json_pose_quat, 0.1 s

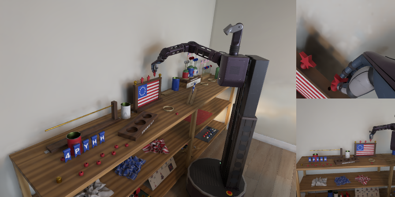R 642 -193 303, -1 5 -100, 91 -42 -3, 5, tips 12 30 104, 18 47 106, 3 47 105, -10 46 102, -24 44 92. Base. Camera 437 1454 701, 14 -92 -37, -99 -16 3
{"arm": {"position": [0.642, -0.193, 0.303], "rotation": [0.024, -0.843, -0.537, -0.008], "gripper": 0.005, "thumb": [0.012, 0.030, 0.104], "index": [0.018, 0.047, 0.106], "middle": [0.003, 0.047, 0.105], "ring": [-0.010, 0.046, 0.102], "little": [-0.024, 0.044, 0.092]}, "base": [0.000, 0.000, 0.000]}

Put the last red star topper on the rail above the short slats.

{"arm": {"position": [0.642, -0.193, 0.301], "rotation": [0.023, -0.844, -0.537, -0.009], "gripper": 0.000, "thumb": [0.012, 0.037, 0.102], "index": [0.018, 0.042, 0.104], "middle": [0.004, 0.045, 0.105], "ring": [-0.010, 0.044, 0.102], "little": [-0.023, 0.044, 0.092]}}
